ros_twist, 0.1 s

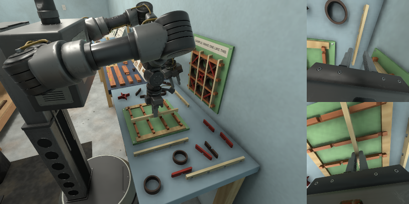R 428 -66 62, 0 0 -100, 17 -98 0, 9. L 599 154 104, 29 5 -96, 94 16 29, 32. Base. Camera 335 -702 563, 11 83 -55, 99 -16 -3

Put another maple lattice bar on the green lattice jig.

right_twist: {linear: {x: -0.004, y: -0.002, z: -0.013}, angular: {x: 0.00, y: 0.00, z: 0.00}}
right_gripper: {position: 0.000}
left_twist: {linear: {x: 0.020, y: 0.009, z: -0.078}, angular: {x: 0.00, y: 0.00, z: 0.04}}
left_gripper: {position: 0.032}
cmd_vel: {linear: {x: 0.000, y: 0.000}, angular: {z: 0.00}}
